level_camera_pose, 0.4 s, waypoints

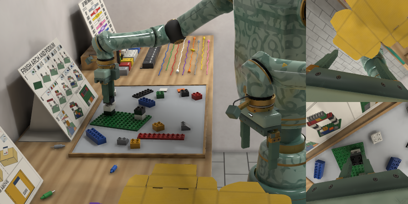R -202 651 1682, -2 100 -1, 40 1 92, 31. L 224 568 1040, 0 100 0, -35 0 94, 110. Base. Camera 736, -2 37 93, 100 6 0
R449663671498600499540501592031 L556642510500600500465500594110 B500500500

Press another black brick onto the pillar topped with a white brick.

R449664670499600499540501592000
